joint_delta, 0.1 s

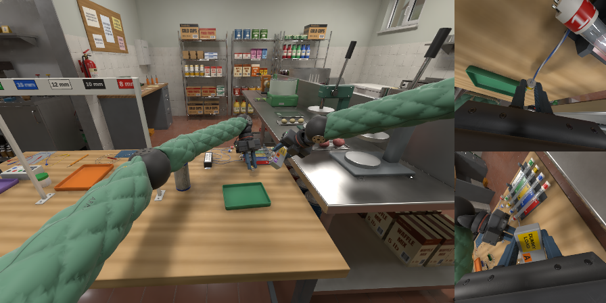R joints -36 129 25 117 77 -22 99, 808 -327 134, 64 29 -71, -29 -77 -57, 44. L joints 87 -6 -85 42 116 -109 66, 855 -222 48, -59 -10 -80, 21 -98 -3, 18. Torso joints 546. Camera 155 -18 486, 89 -11 -45, -13 -99 0

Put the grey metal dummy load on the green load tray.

R479519513479504509504490 L519511501525502502613482
